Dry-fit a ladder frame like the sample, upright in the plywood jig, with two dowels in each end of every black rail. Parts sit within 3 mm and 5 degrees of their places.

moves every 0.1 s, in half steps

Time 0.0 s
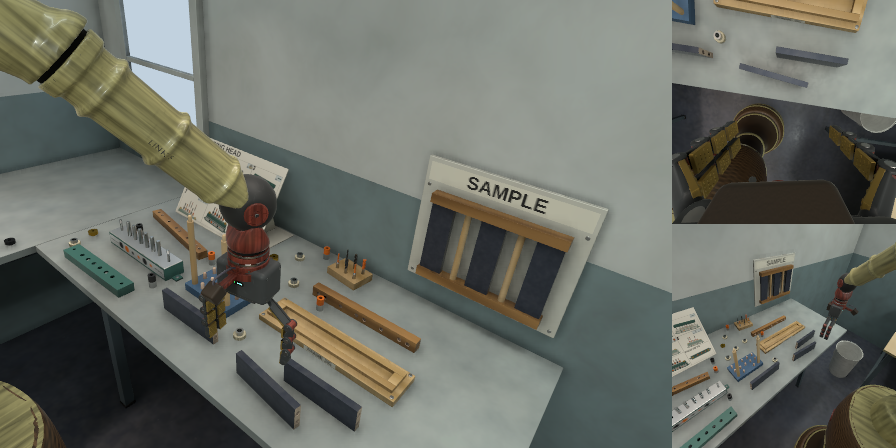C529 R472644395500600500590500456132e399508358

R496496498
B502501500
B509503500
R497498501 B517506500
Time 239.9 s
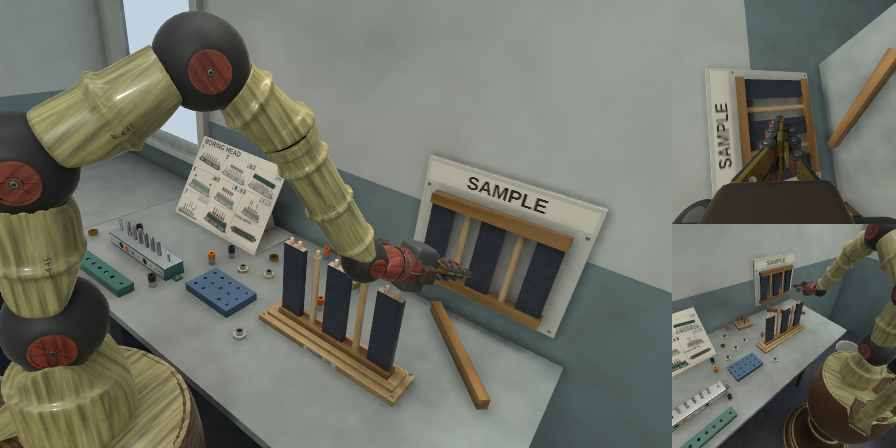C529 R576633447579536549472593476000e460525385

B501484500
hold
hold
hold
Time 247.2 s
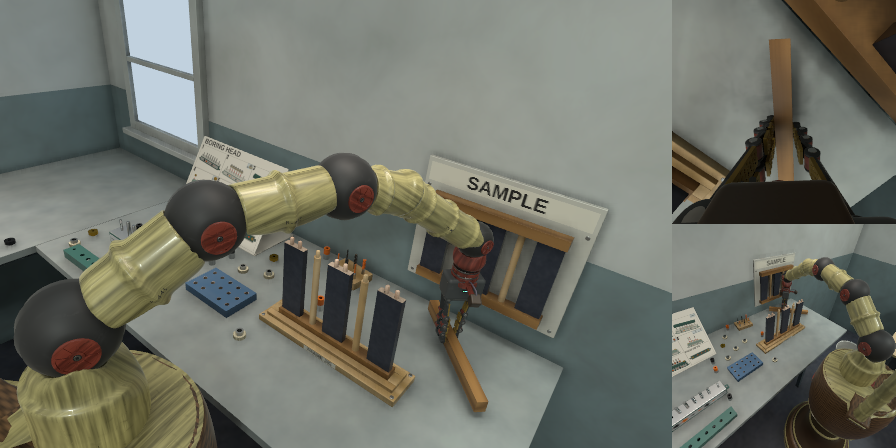C529 R584691466501600502599499513026e505574416

R458408449
R461388452497502501500
R466372459497504501500
R472364466497506501500
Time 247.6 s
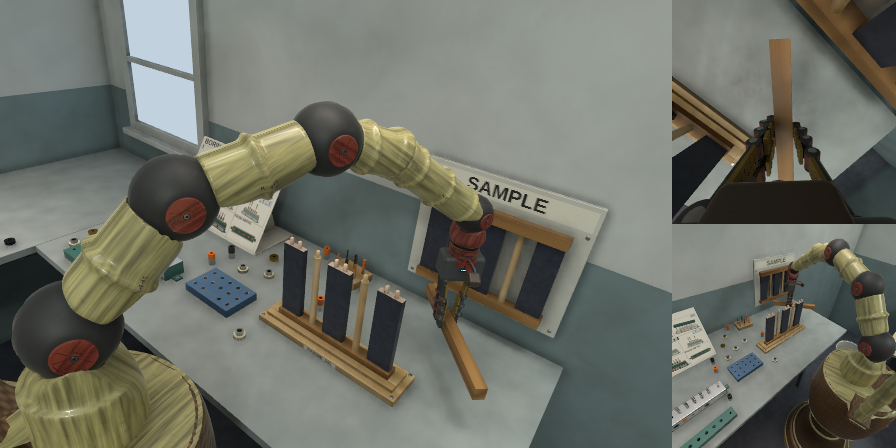C529 R577668457501600502599498511026e496553408

R476362475499510502500
R477362482499514502500
R470364488498526504500
R461366492499538502500
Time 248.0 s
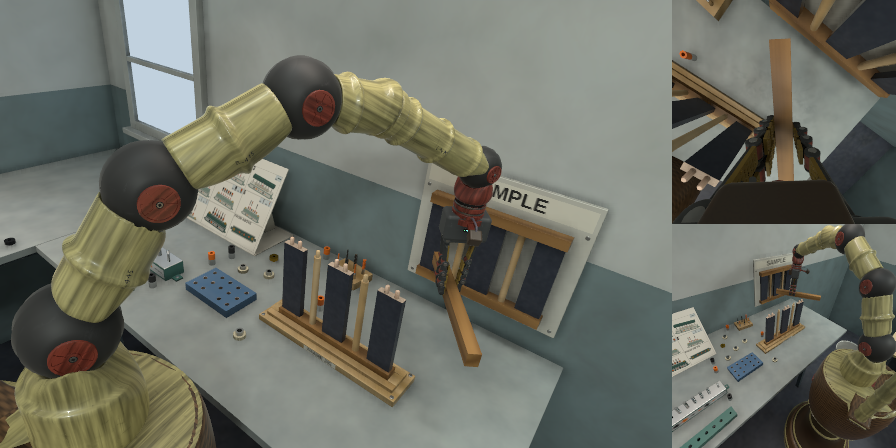C529 R573645454501600502600499500026e487537402

R450376498499552502500
R444390502499560502500
R445410504499566502500
R446428505499568502500
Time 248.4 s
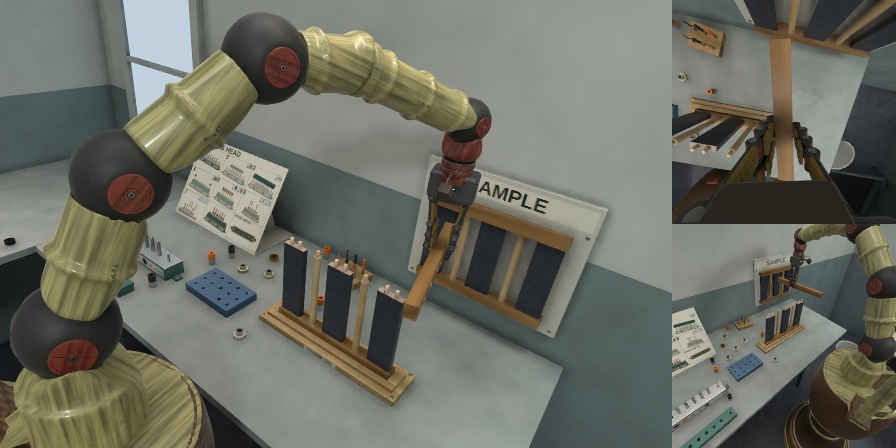C529 R562621454502600502589499454026e475525398

R448444506498568504500
R449452504499568502500
R451462501499568502500
R451468501502568501500
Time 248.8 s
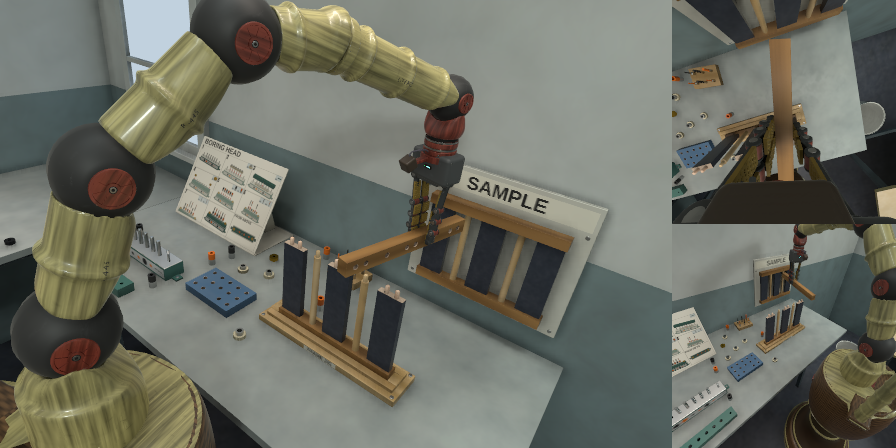C529 R553614455501600501562500421026e467519395

R453476500505566498500
R456480499511564492500
R459486498517562488500
R459488498523560484500
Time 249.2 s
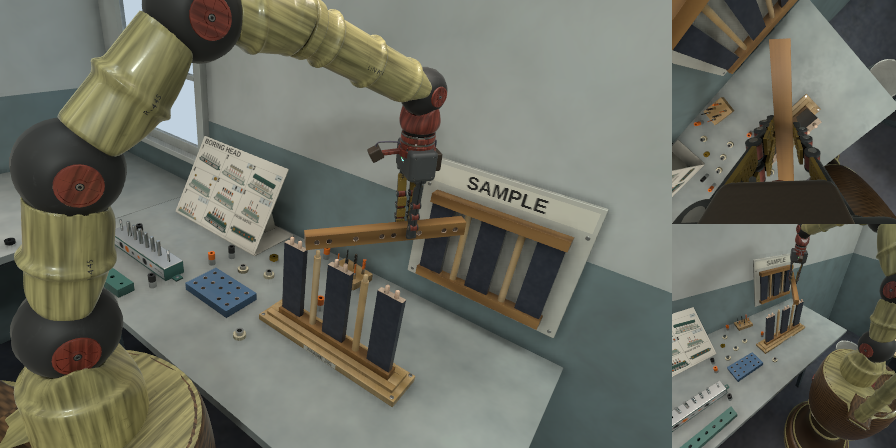C529 R545611455508599507519505402026e456513390

R461490497528558484500
R464492496529558485500
R464494496534556485500
R464496496536552484500
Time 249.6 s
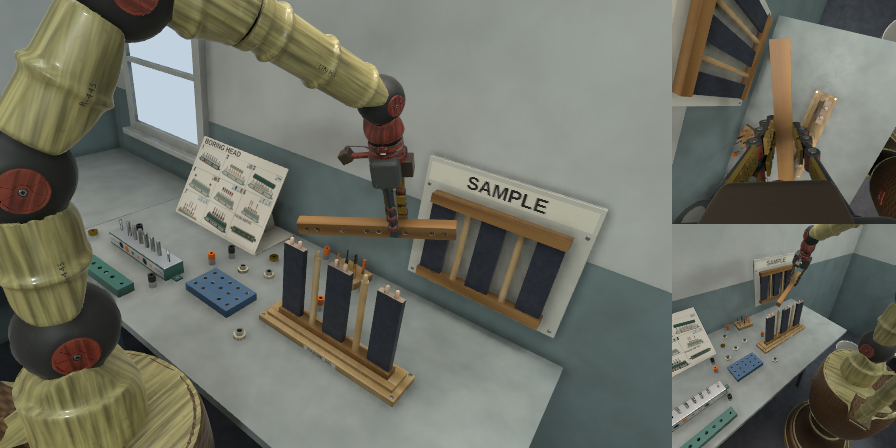C529 R537610454528593523475530408026e441507380

R463498493542548482500
R464500492546544482500
R465504490551538482500
R468506489551532482500
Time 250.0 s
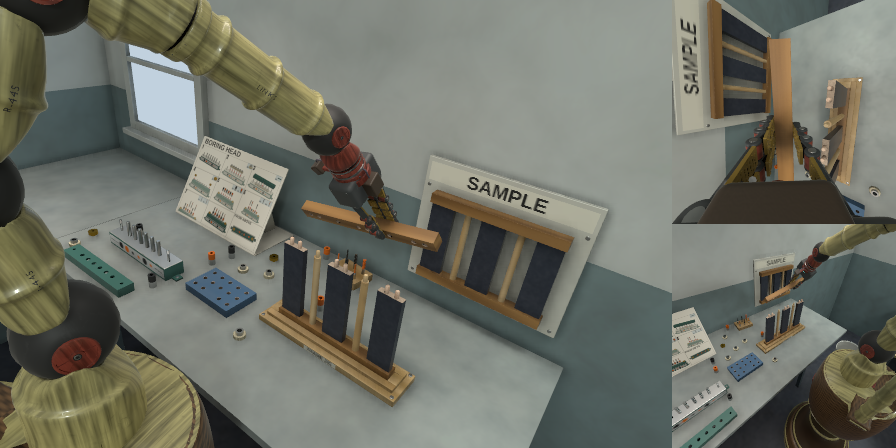C529 R530611453549577540457562435026e426506368

R476506490540522486500
R485502495525512490500
R491502496517508493500
R493502497516506494500
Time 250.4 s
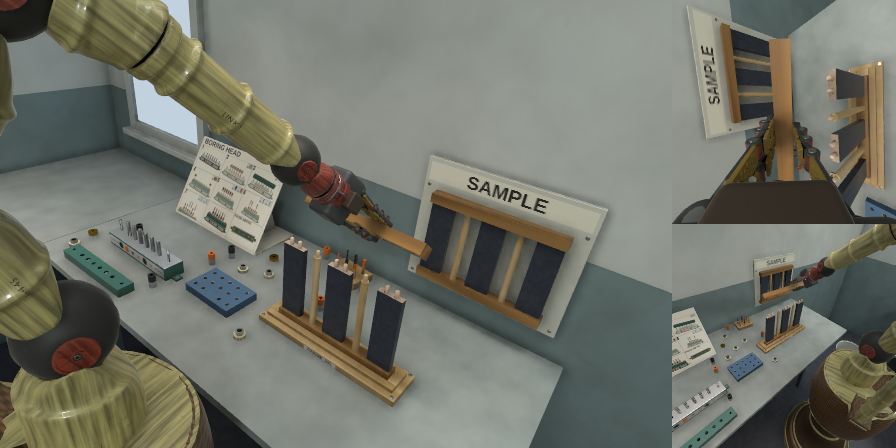C529 R527612451559565548456576452026e419507364

R489502495518506495500
R489498495518504495500
R488500492518504495500
R490502493514504494500
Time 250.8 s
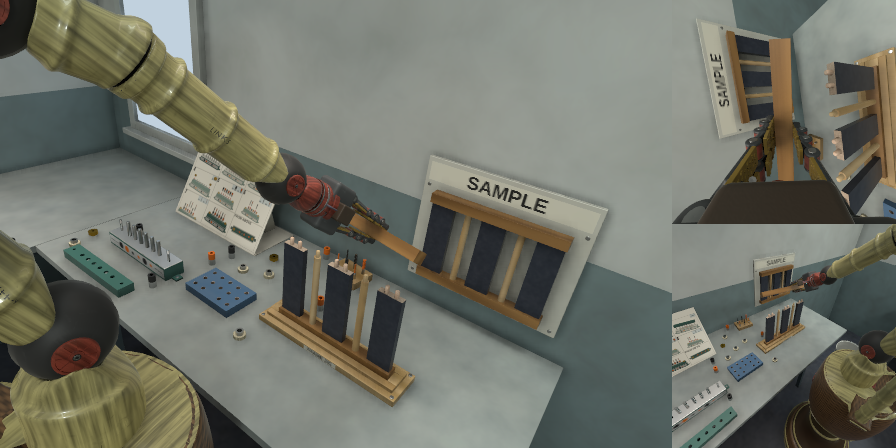C529 R525613451563557552457582462026e416511361

R492502494510502494500
R495502496507500495500
R501504494507500495500
R505504489506504492500
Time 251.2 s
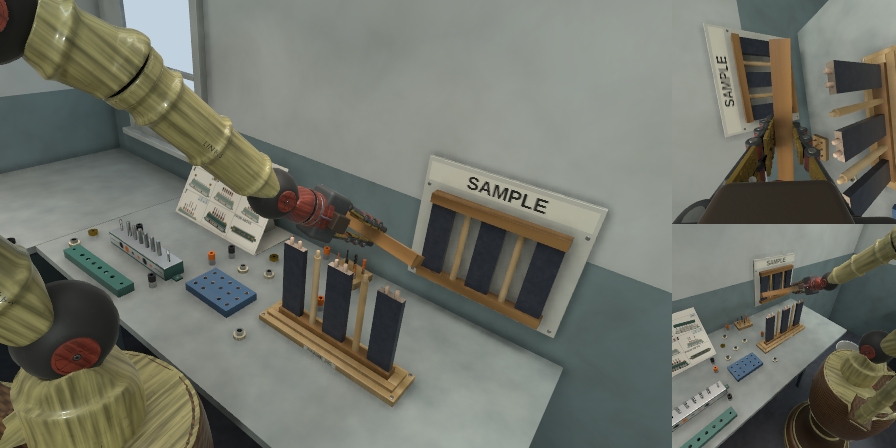C529 R524614450566551555461586468026e416512361

R502502492508502493500
R492500498510498494500
R488500501509496495500
R491502500509498495500
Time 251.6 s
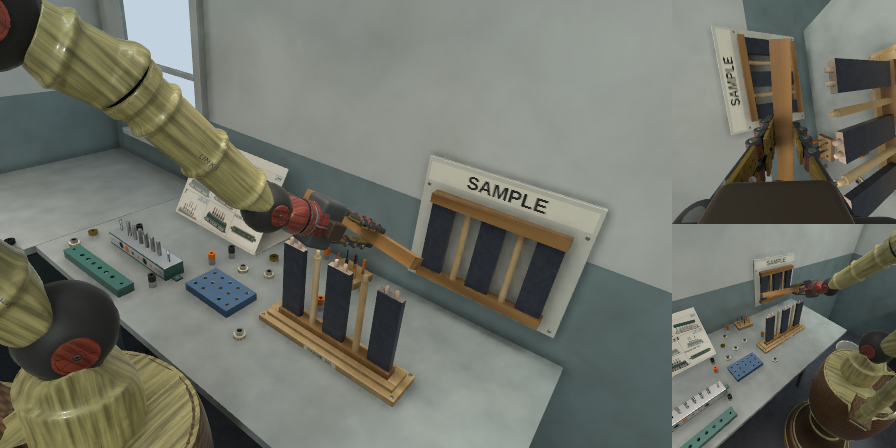C529 R523615450568544558465590472026e416514361

R495502497509500495500
R495502496508500493500
R495502496508500493500
R495502496507500495500
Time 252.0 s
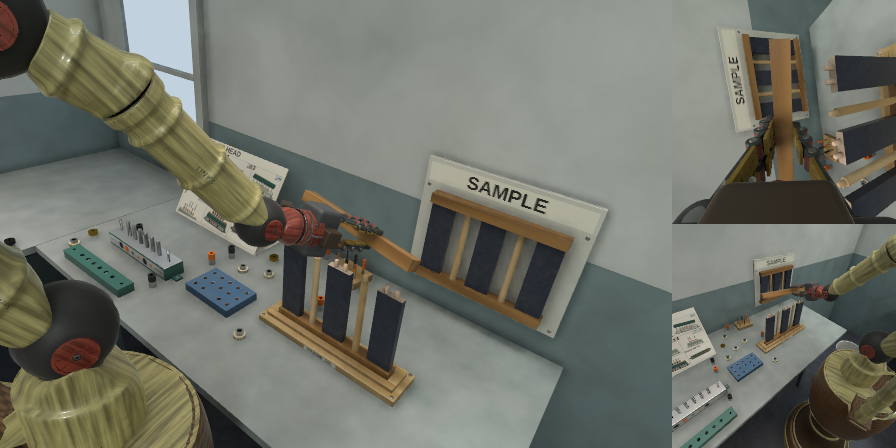C529 R523616449570539560469592477026e416515361

R495508493512494488500
R488528492526482475500
R484544492533474469500
R485548495530478475500
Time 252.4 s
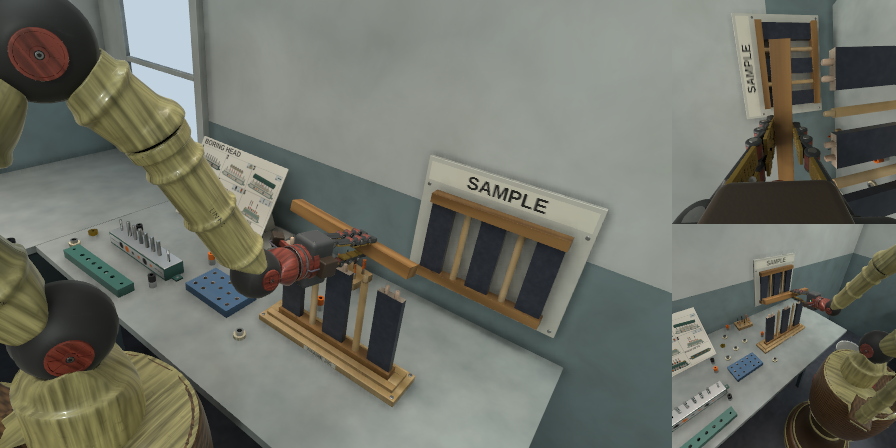C529 R520623448566516574487599491026e425522367

R491544496523484480500
R492542494519488485500
R494538495514492489500
R497530496510496494500
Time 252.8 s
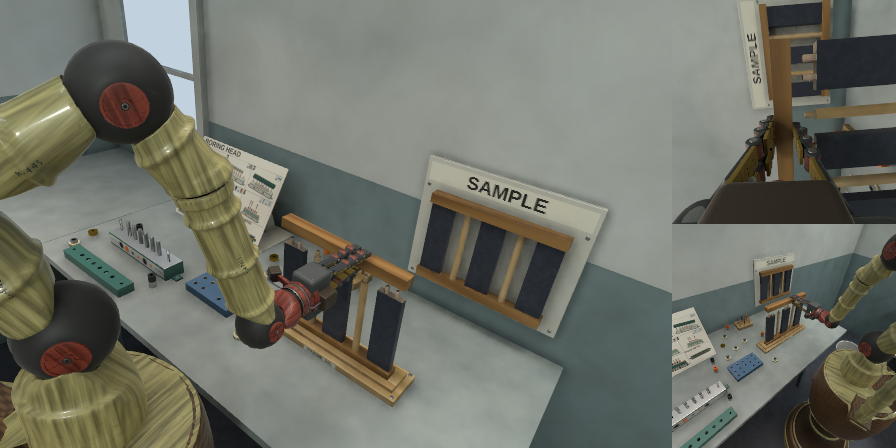C529 R519631448561501579497600501026e440534374

R499518497
hold
hold
hold
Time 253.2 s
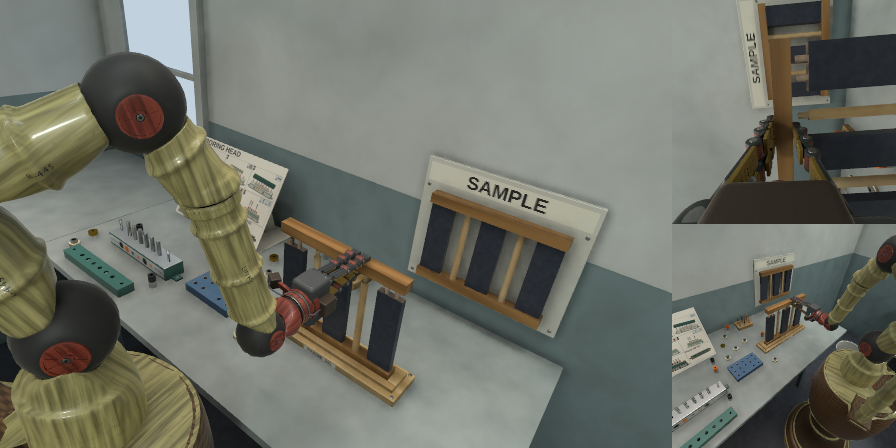C529 R519633448561499580498600503026e443536375

R498496499
hold
R500498500
hold
R500496500
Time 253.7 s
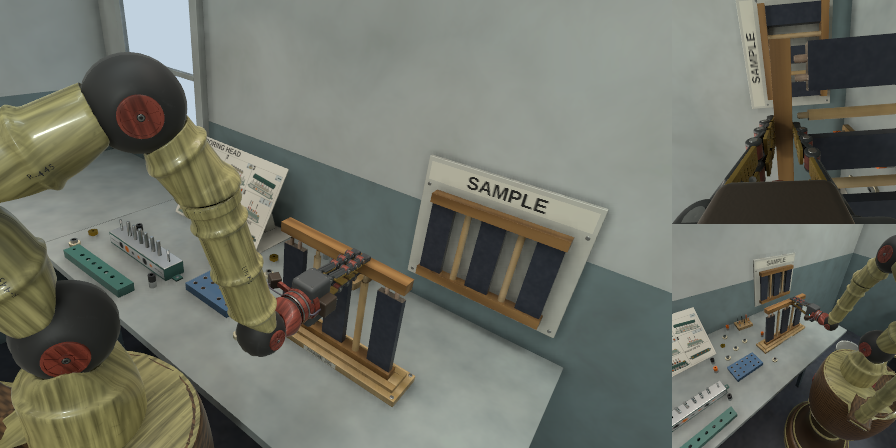C529 R519633448561499579498600503026e443537375

hold
hold
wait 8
R500496496
hold
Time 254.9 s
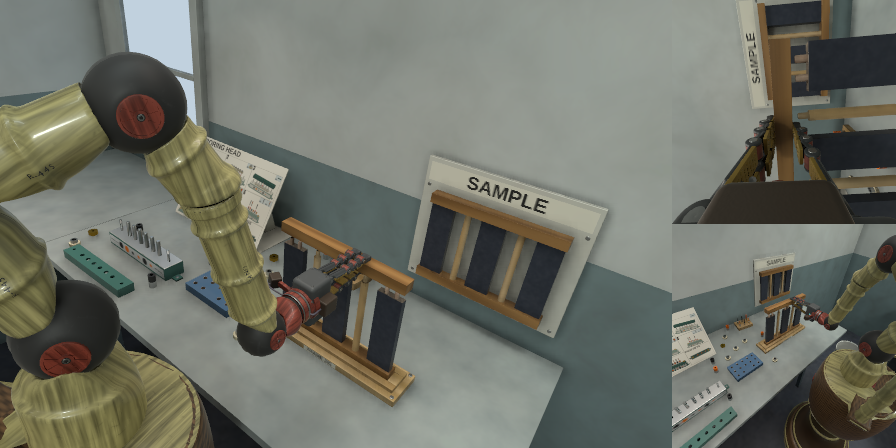C529 R519633448561499580498600503026e443536375

hold
hold
R496500498
R495504496
R497506496
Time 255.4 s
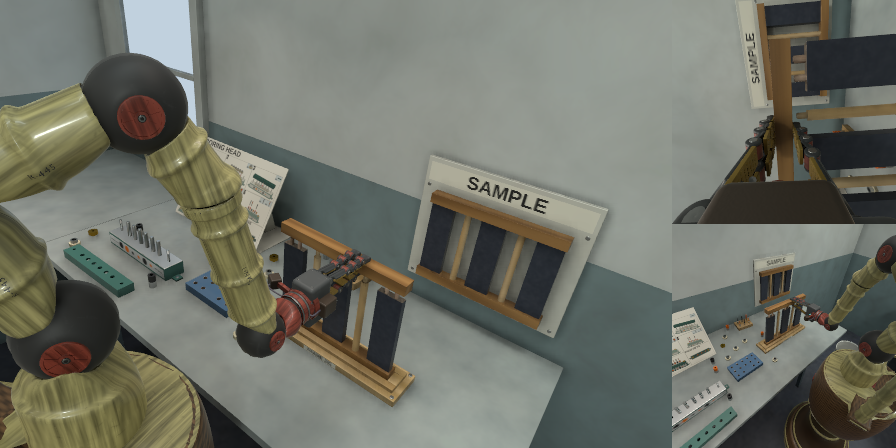C529 R519634448561499579498600503026e444537375

R499508497
R499508497
R497510496
R496514498
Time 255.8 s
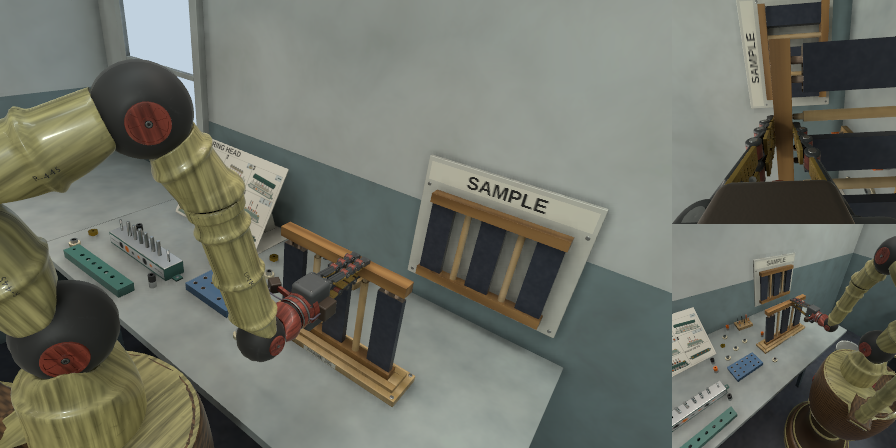C529 R519636447561498579500600502026e445539376

R498516499501500503500
R501496498502500501500
R499492497502500505500
hold
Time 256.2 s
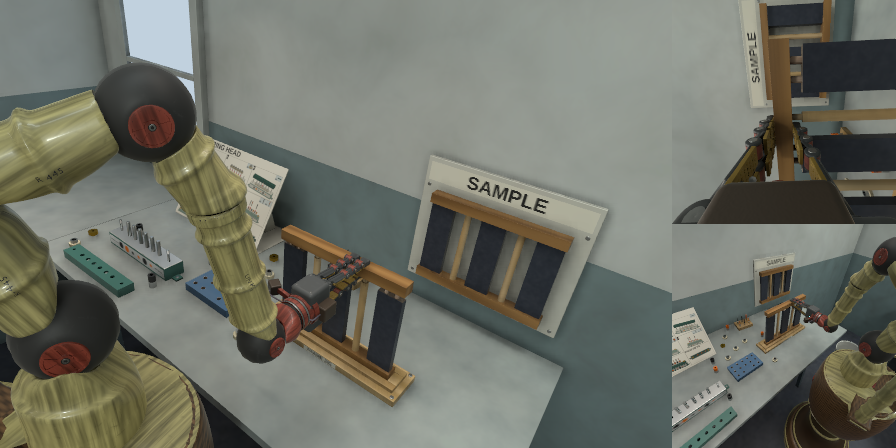C529 R519636448561498579502600502026e445539376

hold
hold
hold
R498488499502502505500
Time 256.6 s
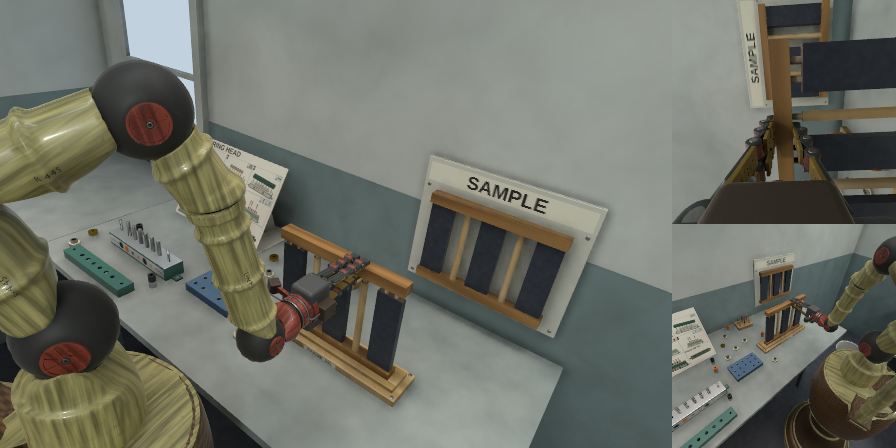C529 R519636448561498579500600502026e445539376

R496480498503502508500
R496482498503500508500
hold
hold
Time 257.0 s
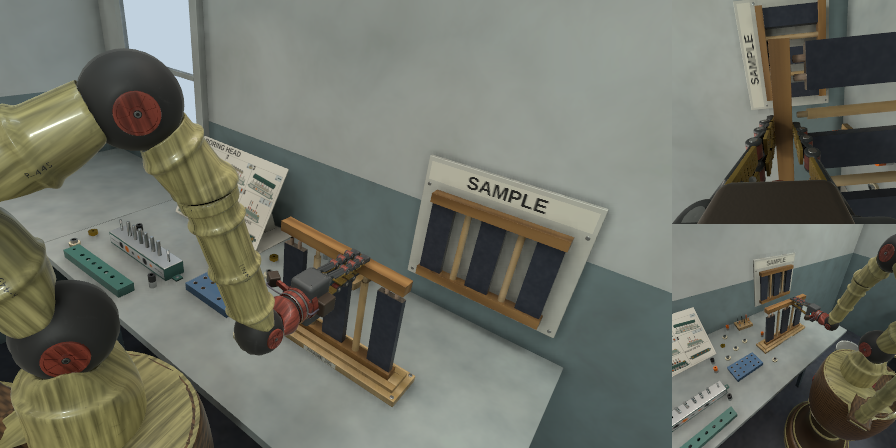C529 R518633448561500579496600503026e443536375

hold
hold
hold
hold
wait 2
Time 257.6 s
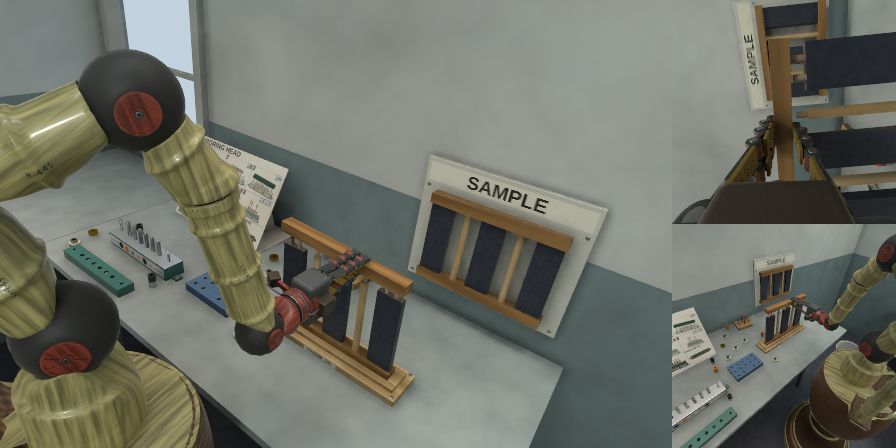C529 R519634448561500579496600503026e443536375

R499498497501502498500
R499500497
R499504497503500499500
R498504499
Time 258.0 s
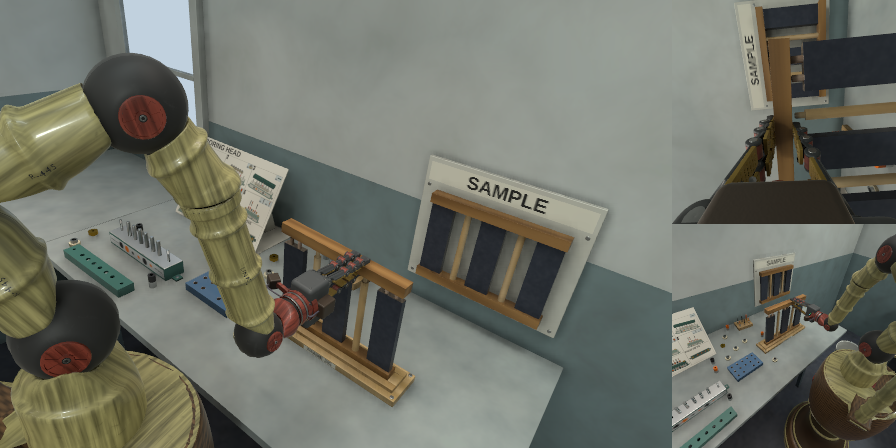C529 R519634447562499579497600503026e444537376

R499506497
R499506497
R499508497499500497500
R498508499
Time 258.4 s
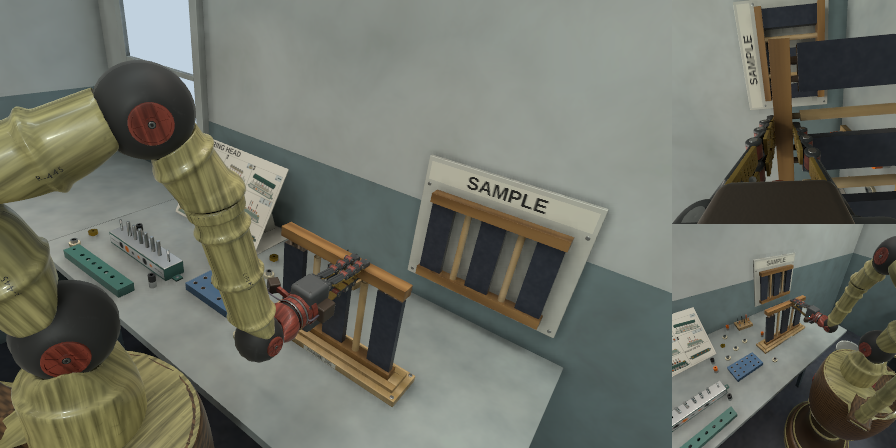C529 R519637447562499579498600503026e445539376

R498508499
R498506499499500497500
R498504499
R499504497499500497500
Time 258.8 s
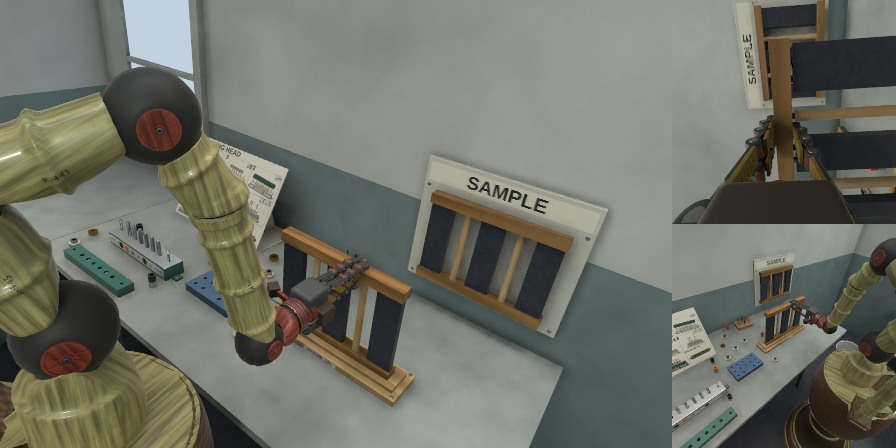C529 R519639448562499579499600502026e447540377

R499504497
R499504497
R498500499
hold
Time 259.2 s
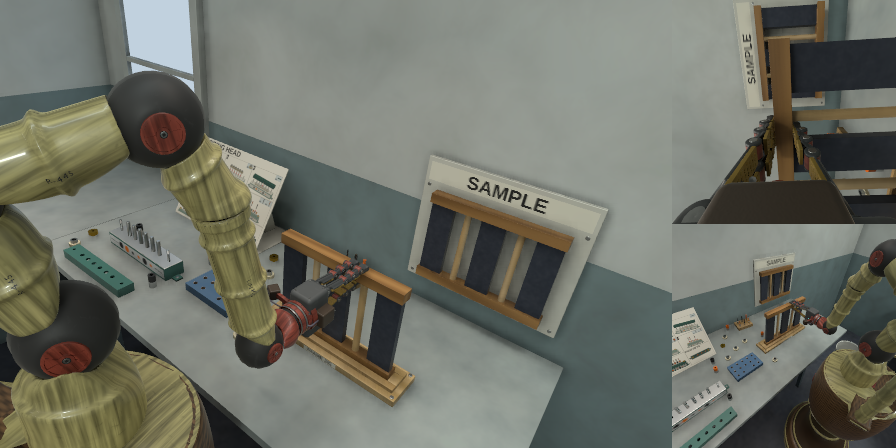C529 R519640448562498579500600502026e448541378

hold
hold
R498498499500500500511
hold
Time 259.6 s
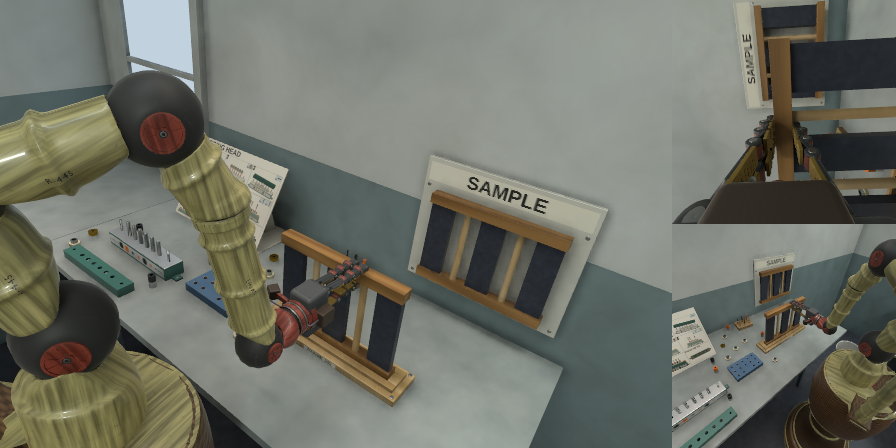C529 R519640448562499579500600502026e448541378

hold
hold
hold
hold
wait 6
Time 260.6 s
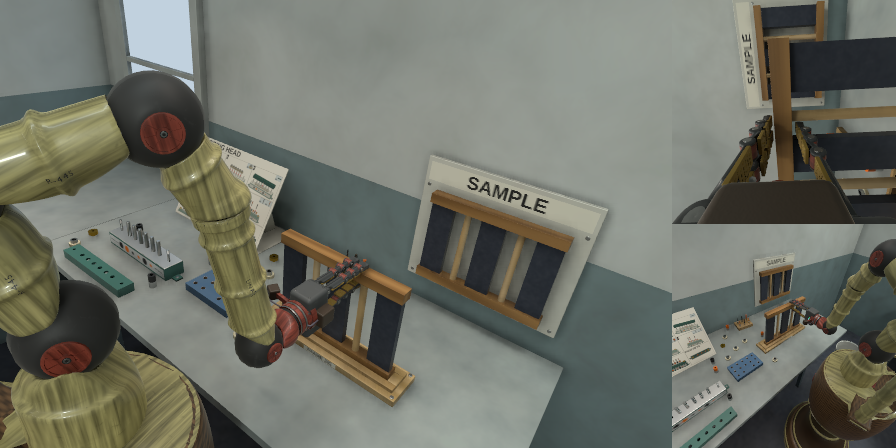C529 R519640448562499579500600502037e448541378

R482498478500500500540
R469496458500500500540
R464486451500500500540
R471470459501500498540
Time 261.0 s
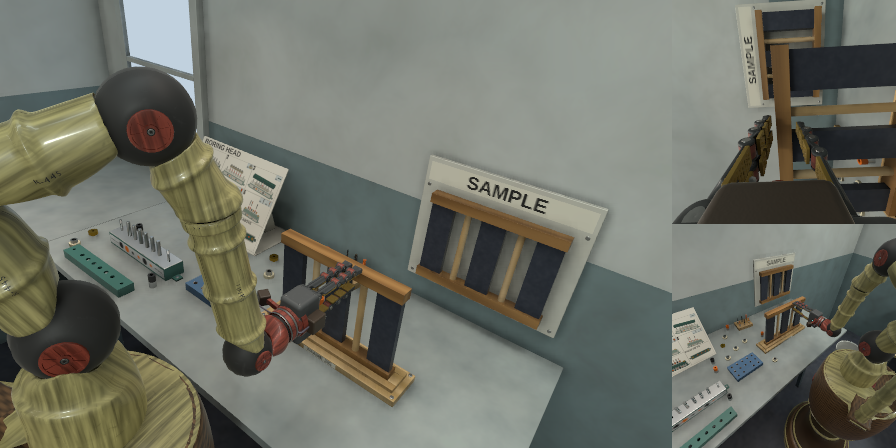C529 R515640443562499579500600501039e445539374

R474446461501500498538
R476426462
R474422465
R473434474
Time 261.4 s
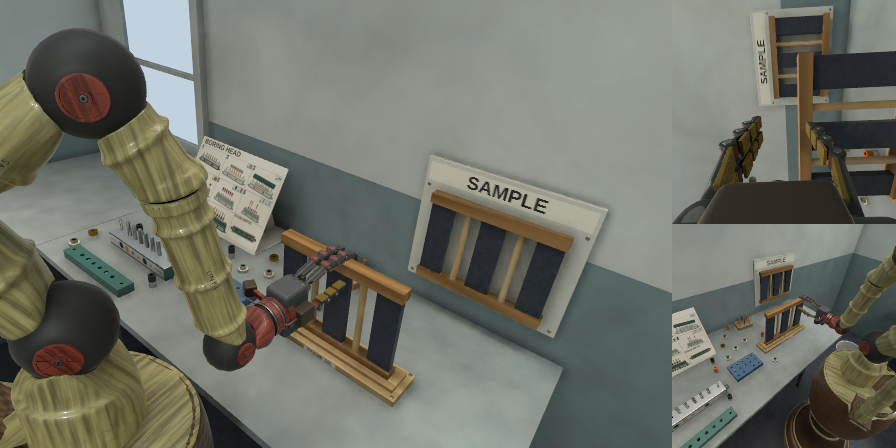C529 R509629435562499579500600501071e433529367

R480452481
R489466490
R498482495
Re534480512
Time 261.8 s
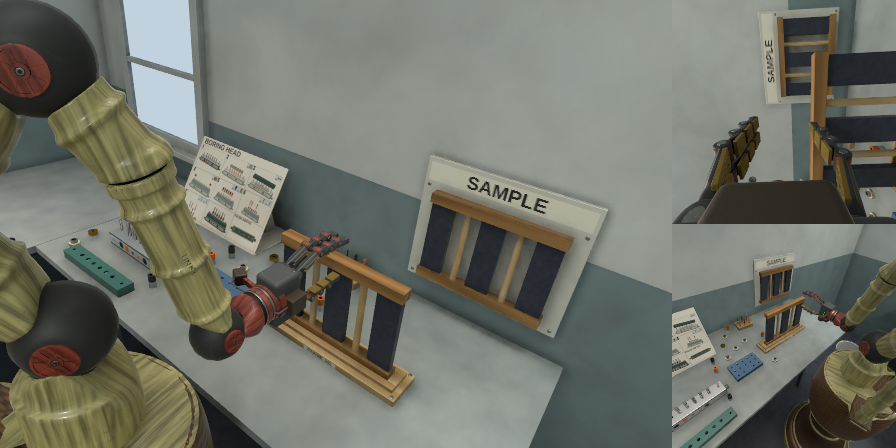C529 R506620432562499579501600501080e425525364

hold
hold
hold
R497496496
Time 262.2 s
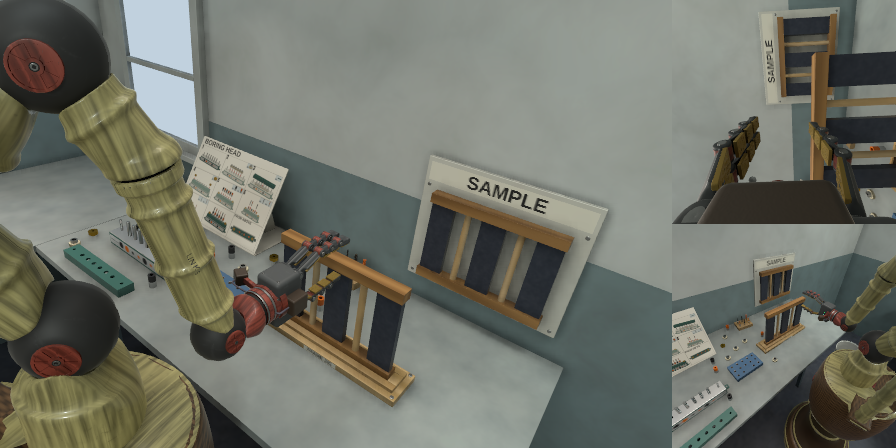C529 R506620432562499579501600501080e428524365

hold
hold
hold
hold
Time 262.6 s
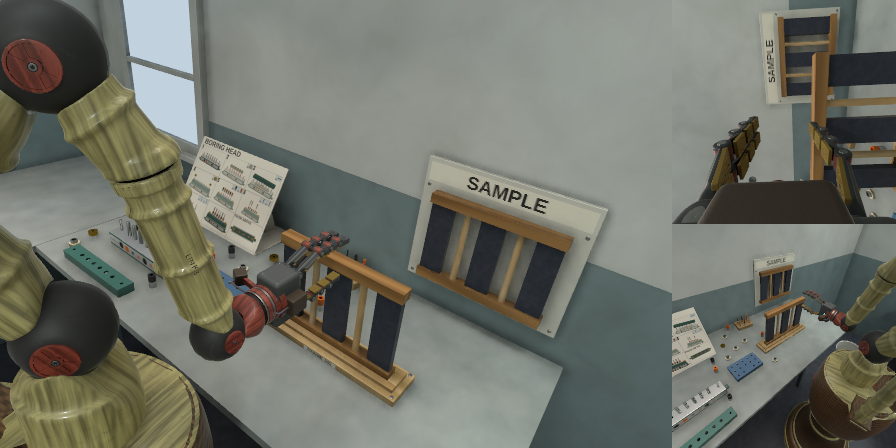C529 R506620432562498579501600502080e428524365

hold
hold
hold
hold
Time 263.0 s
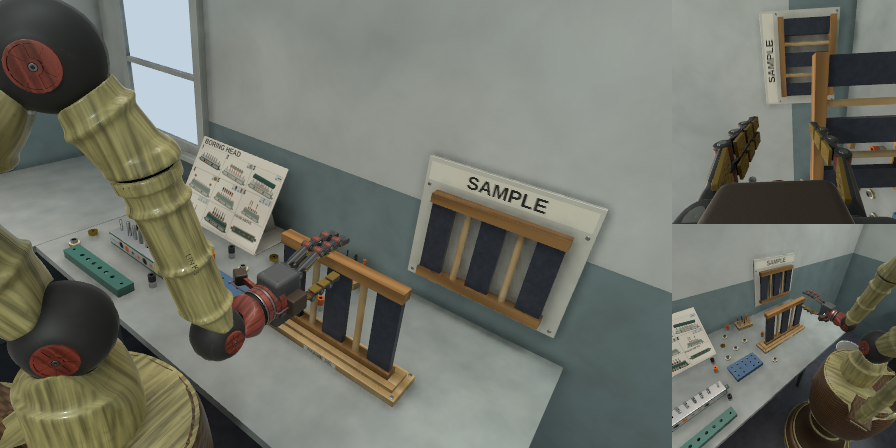C529 R506620431562498579501600502080e428524365

done
